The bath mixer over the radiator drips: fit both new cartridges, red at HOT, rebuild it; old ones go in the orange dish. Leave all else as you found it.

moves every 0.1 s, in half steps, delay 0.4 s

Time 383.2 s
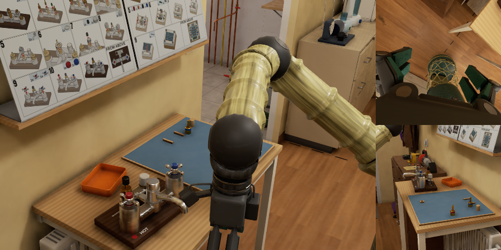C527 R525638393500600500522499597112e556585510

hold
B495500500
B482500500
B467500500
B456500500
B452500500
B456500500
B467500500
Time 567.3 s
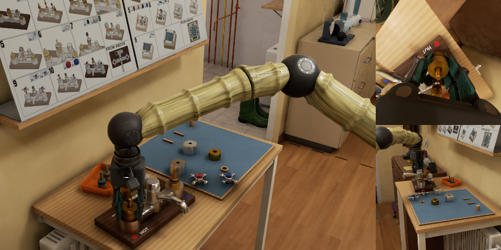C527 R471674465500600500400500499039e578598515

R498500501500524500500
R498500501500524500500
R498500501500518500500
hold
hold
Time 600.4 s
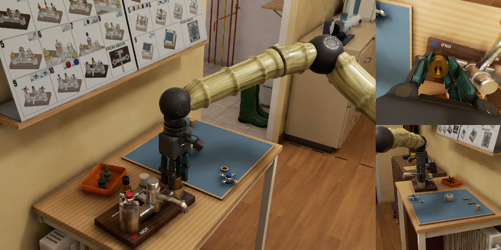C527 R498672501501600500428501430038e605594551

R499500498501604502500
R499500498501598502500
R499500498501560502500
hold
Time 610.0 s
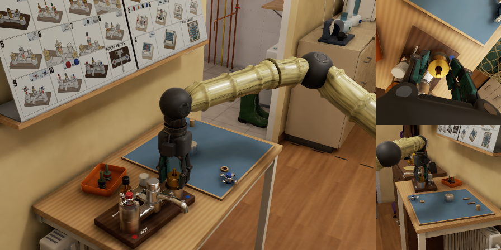C527 R498672501500600500595500469050e603609560

R499500498500396500500
R499500498500396500500
R500500500500398500500
R502500499500396500500
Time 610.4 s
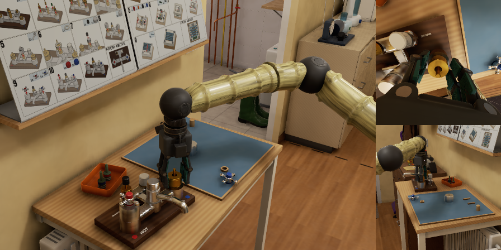C527 R498672501500600500589500546050e602614561

R500500500501404502500
R500500500501440502500
hold
R501498497
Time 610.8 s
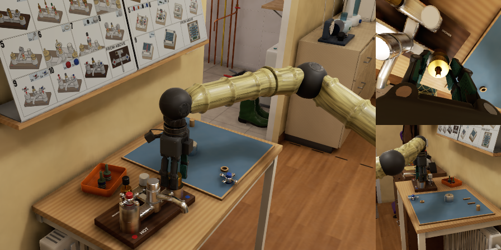C527 R498672501500600500530500595050e601619563

hold
R499498498500504500478
R500500500500522500500
R500502500500546500500
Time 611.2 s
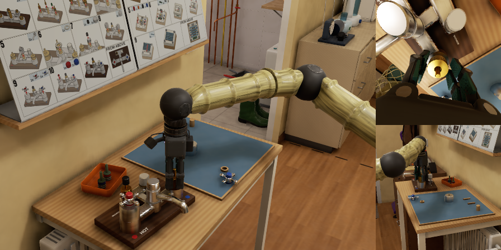C527 R498673501500600500494500600050e601621563

R500502500500574500500
R500502500499596498500
R499502498499604498500e500488496
R499502498500604500500
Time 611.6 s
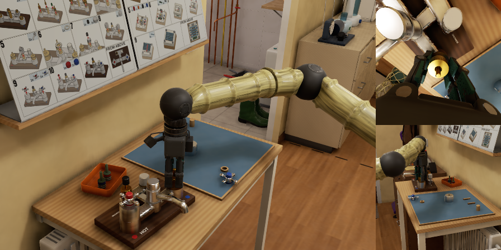C527 R498672501499600500506500600039e601620563

R499502498500604500500
R499502498498604501500
R499502498498604501500
R499502498498604501500
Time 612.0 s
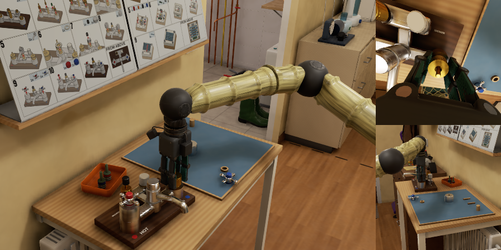C527 R498672501500600500570500572038e601617562

R499502498498604501500
R499502498498604501500
R499502498498604501500
R499502498498604501500
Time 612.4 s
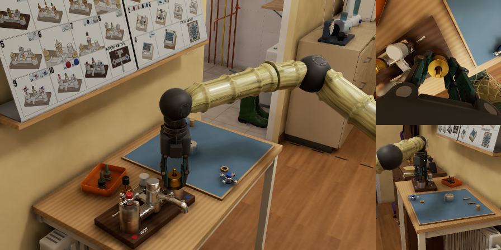C527 R498672501500600501600500501038e602613561

R499502498498604501500e506482493
R499502498499604503500
R499502498499604503500
R499502498499604503500
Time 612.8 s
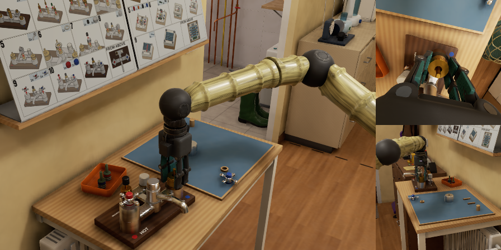C527 R498673501501600500571500429038e603607558

R499502498500604500500
R499502498500604500500
R499502498501604502500
R499502498501604502500
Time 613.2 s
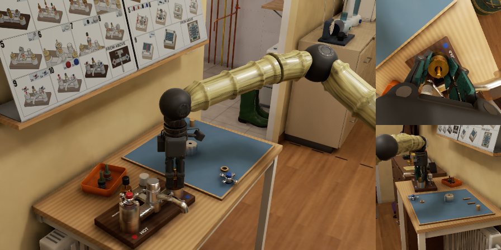C527 R498673501501600500499500400038e604602556

R499502498500604500500
R499502498500604500500
R499502498501604502500
R499502498500604500500
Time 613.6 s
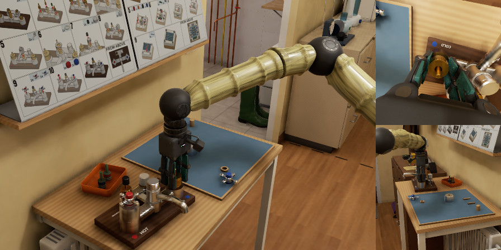C527 R498673501500600500428500430038e605595552

R499502498500602500500e504470474
R499502498500596500500
R499502498500560500500
R499500498500520500500
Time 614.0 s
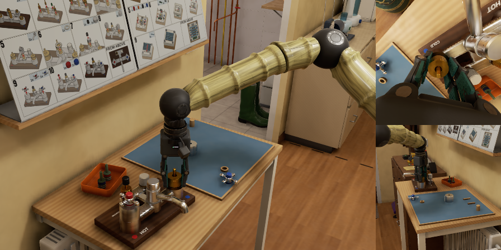C527 R498673501500600500400500502038e606588547

hold
R499500498500500500500
hold
R499500498500496500512
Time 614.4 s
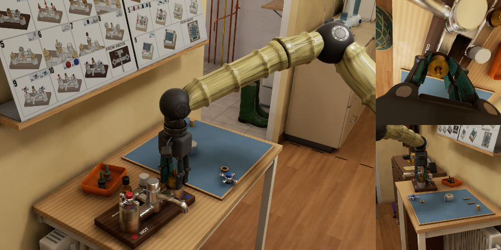C527 R498673501500600500416500555038e606582541

R499500498500476500500
R500498500500452500500
R501498502500426500500
R500498500501406502500
R499502498500398500500
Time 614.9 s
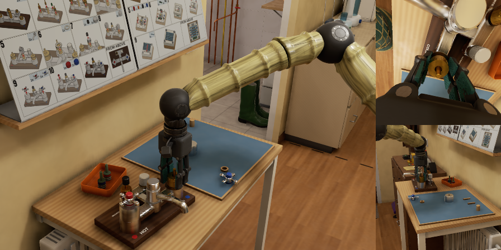C527 R498673501500600500416500555042e606582541

R502500499500396500500
R502500499500396500500
R500500500500396500500
R499500498500396500500
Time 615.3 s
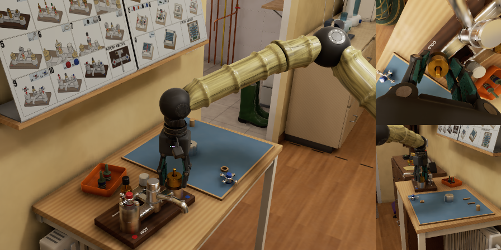C527 R498673501500600500400500505050e606587546

R499500498500398500500
R500500500500396500500
R500500500500396500500
R500500500500396500500
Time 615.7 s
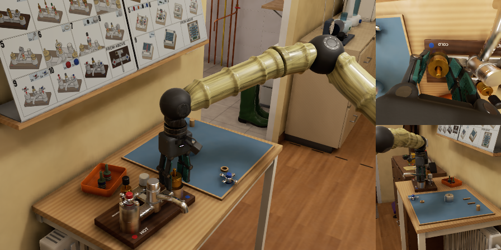C527 R498673501500600500427500432050e605595552

R502500499501396502500
R501500497501396502500
R499500498500398500500
R499500498502396499500
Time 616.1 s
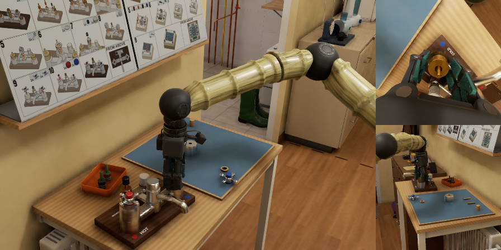C527 R498673501500600500496500400050e604601556

R500500500502396499500
R502500499500396500500
R500500500500396500500e497530512
R500500500500396500500
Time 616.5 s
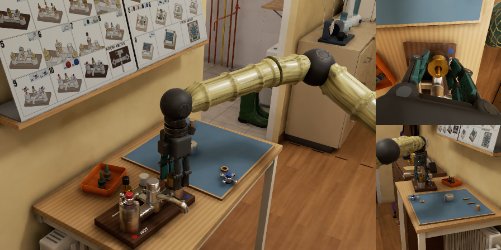C527 R498673500500600500569500427050e603607559

R499500498500396500500
R501500497502396499500
R502500499502398499500
R500498500500398500500
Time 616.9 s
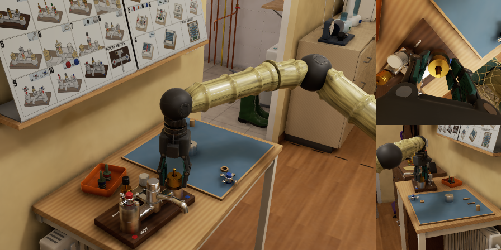C527 R498673501500600500600500498050e602612561

R500500500500396500500
R499500498500396500500
R499500498500404500500
R500500500500440500500
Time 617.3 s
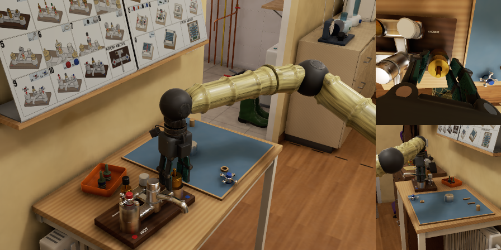C527 R498673500500600500572500570050e601617562

hold
hold
R501498497
hold
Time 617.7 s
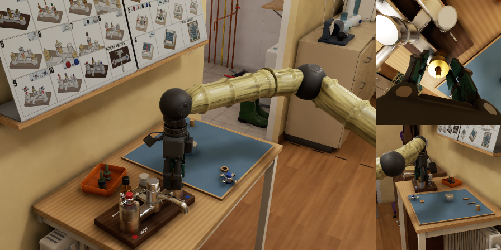C527 R498673500500600500503500600050e601621563

hold
R500500500500522500478
R500502500500548500500e500498500
R499502498500576500500
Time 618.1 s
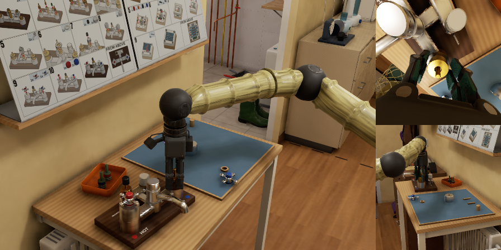C527 R498673501500600500494500600050e601621563

R500502500500594500500
R501502497500602500500
R501502497500604500500
R501502497500604500500
